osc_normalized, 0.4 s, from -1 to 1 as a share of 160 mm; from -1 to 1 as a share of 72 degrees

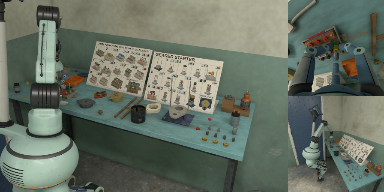R 367 299 67, 0 -2 -100, 80 60 -1, 19, tips 0 -18 147, 15 8 146, -15 8 147. Base. Camera -875 -868 783, 81 38 -44, 43 -90 1

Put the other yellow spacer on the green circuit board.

[0.002, 0.016, 0.028, 0.003, -0.001, 0.000, 0.66, 0.000, 0.009, 0.000, -0.001, 0.000, -0.001, 0.007, -0.004, 0.000, 0.000, 0.000, 0.000]
